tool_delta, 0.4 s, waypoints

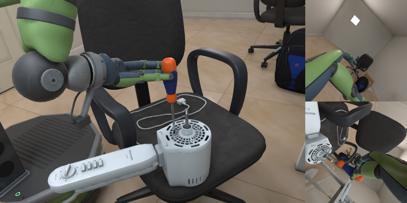R 11 219 474, 97 16 17, -21 23 95, 21, tips 24 49 144, 21 87 145, 5 83 147. L -295 -27 1281, 96 27 -11, -15 12 -98, 118, tips 15 27 141, 23 -110 144, 6 -110 144. Camera 987, -5 52 86, 100 10 0

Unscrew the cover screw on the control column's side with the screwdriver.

R508499505477497493485t504536488i502478497m501485496 L500500501500500500500
